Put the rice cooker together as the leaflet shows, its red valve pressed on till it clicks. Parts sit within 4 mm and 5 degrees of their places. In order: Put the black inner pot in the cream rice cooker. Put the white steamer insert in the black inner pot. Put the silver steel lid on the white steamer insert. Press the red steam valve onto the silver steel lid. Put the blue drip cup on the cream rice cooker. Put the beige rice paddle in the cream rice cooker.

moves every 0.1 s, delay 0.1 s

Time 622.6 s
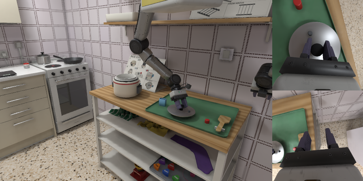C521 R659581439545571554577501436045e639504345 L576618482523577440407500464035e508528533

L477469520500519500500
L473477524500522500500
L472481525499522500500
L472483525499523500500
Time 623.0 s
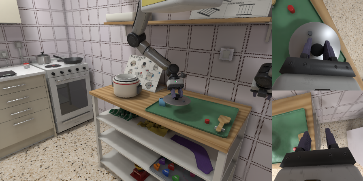C521 R659581440545571555577501436045e639504345 L565603492506577436400500491035e504516549

L472483525500523500500
L472483525500522500500
L472484526500522500500
L473485526500522500500
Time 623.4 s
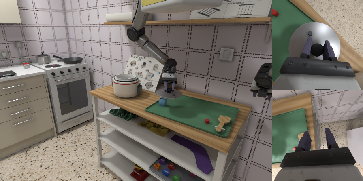C521 R659581439545571554577501436045e639504345 L555597501488577437402500520035e504509556

L473486527500522500500
L472487526500522501500
L472487526500522501500
L473487527500523500500
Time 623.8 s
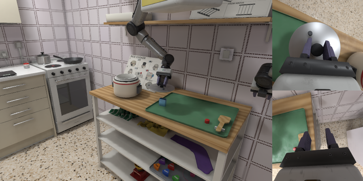C521 R659581440545571554577501436045e639504345 L543591512468577444413500550035e503500562

L473488527500523500500
L473489527500522501500
L473489526500522501500
L473489527500522500500
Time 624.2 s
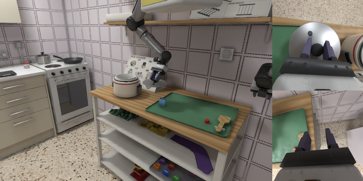C521 R659581439545571554577501436045e639504345 L531586524450577460437500578035e502491568

L473490528500522500500
L474491528500522500500
L474491528500522500500
L474492527500522500500
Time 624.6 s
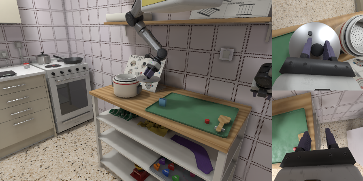C521 R659581439545571554577501436045e639504345 L521582535441577475462500592035e501485571

L474492527500522500500
L474493528500522501500
L475493528501522500500
L475494527501522500500
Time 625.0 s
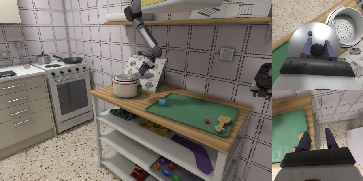C521 R659581439545571554577501436045e639504345 L510579546436577495493501600035e499477573

L475494527500522500500
L475495528500522500500
L476496529500522500500
L476497528500522500500
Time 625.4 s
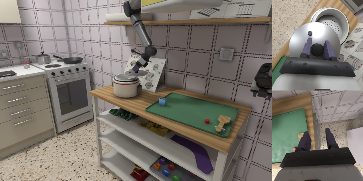C521 R659581440545571554577501436045e639504345 L498577560439577519529500596035e496468575

L476497527500522500500
L476497527500522500500
L477499526500522500500
L479504524501520500500
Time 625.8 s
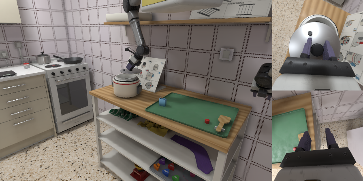C521 R659581440545571554577501436045e639504345 L490576570446577535555500584035e495464575

L482510520501517500500
L488515513500511500500
L495516506
L499512501500501500500
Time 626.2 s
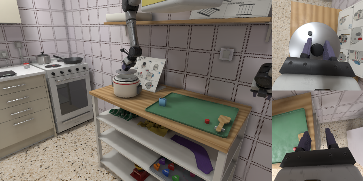C521 R659581440545571554577501436045e639504346 L482580578456577547573500568035e494465574

L500507500
L500502500
hold
hold
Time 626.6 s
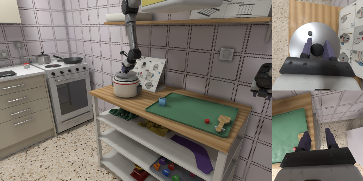C521 R659581439545571554577501436045e639504345 L482584578457577548574500567035e493469574

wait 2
L500504500
L500508500
L500509500
L500507500
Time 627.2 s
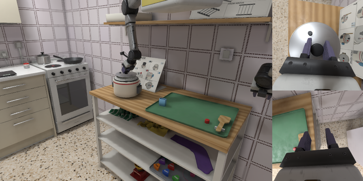C521 R659581439545571554577501436045e639504345 L482586578457577547574500567035e493471573

L500507500
L500507499
hold
hold
